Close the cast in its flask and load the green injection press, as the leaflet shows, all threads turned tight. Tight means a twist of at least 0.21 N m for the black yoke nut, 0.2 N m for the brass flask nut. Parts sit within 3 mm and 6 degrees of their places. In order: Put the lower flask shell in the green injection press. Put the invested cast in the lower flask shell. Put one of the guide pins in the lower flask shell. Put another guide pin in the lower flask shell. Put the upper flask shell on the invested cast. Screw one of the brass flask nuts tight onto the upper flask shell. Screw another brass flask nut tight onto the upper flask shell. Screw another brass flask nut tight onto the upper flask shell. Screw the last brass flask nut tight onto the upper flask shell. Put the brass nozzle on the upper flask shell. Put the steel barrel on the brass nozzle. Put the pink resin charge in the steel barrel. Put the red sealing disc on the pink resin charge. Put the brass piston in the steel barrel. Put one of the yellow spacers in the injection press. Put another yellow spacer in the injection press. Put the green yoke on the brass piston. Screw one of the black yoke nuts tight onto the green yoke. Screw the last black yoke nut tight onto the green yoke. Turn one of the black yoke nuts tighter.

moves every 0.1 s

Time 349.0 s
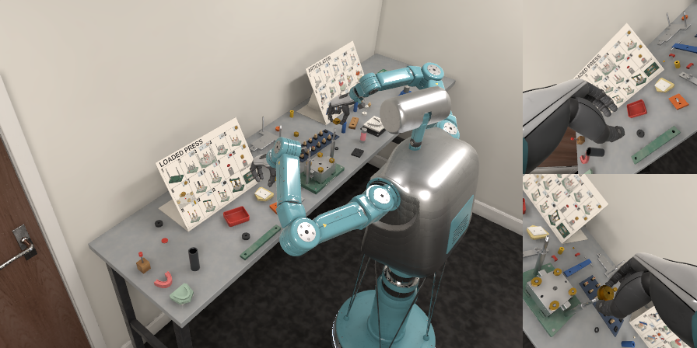C540 R573781668497600501410497544017t515525624i515568625m507545563e667740687 L498771560500600500575500434030t515476625i524431626m506431625e525752480

B504548500
B503541500
B502534500
B502526500
B502517500
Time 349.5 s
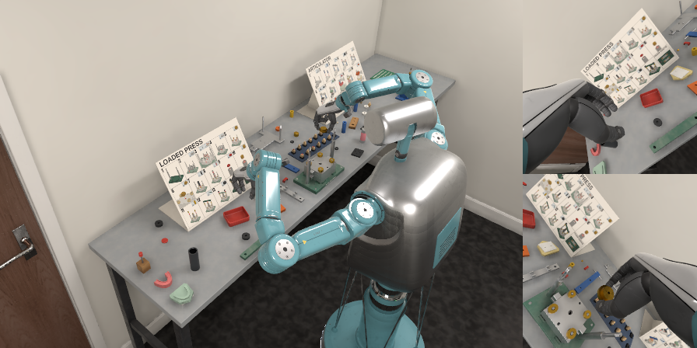C540 R559781654498600501410497544017t515525624i515568625m507545563e651740672 L484771546500600500575500434030t515476625i524431626m506431625e509752465

B501508500
hold
R502500501500500501500
hold
hold
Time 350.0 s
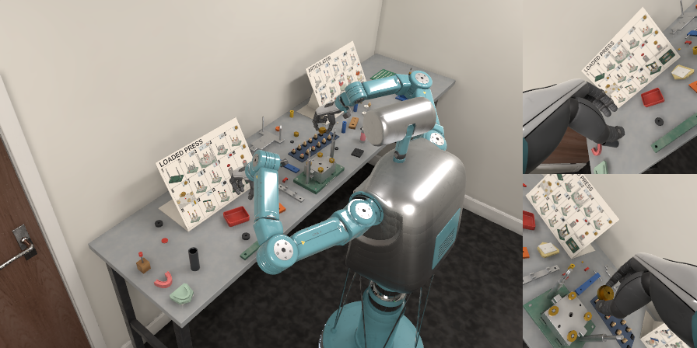C540 R559781654497600501410496544017t515525624i515568625m507545563e650740670 L483771546500600500575500434030t515476625i524431626m506431625e508752463

R500501500
R501507500
R501516501
R501528501
R501539501
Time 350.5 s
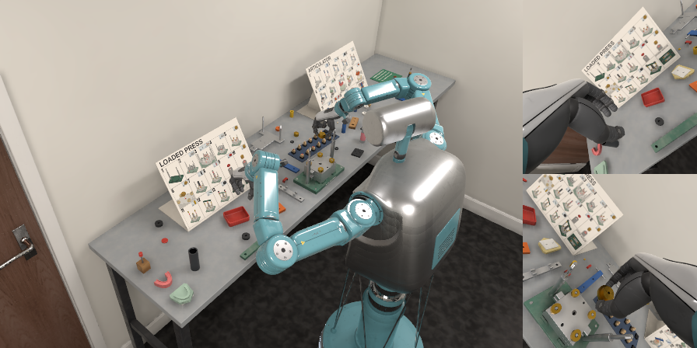C540 R559790654497600501410497544017t515525624i515568625m507545563e651743671 L483771546500600500575500434030t515476625i524431626m506431625e508752463

R502545502
R503547502e500520503
R502547502500499500500t500506499i501494499e498518502
R501545501t500505499i501495499m500500501e497519502
R501537500t500506499i501494499e498516502
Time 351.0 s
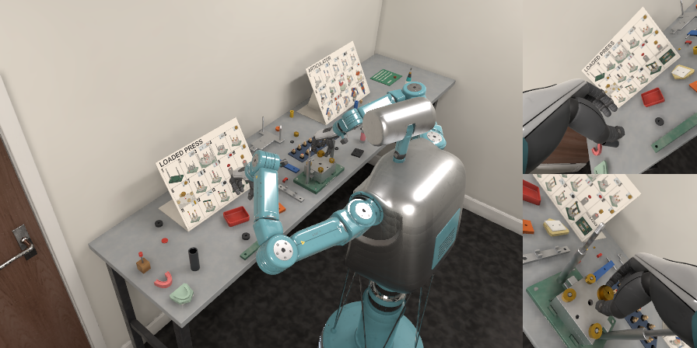C540 R560814655497600501410497543018t515524624i515569625m507545564e650754673 L483771546500600500575500434030t515476625i524431626m506431625e508752463

R501527500i501495499
R500517500t500505499i500496499m500499501
R500510500t500504499m500499502
R500505500m500499503
Rt500505499i501495499m500500502
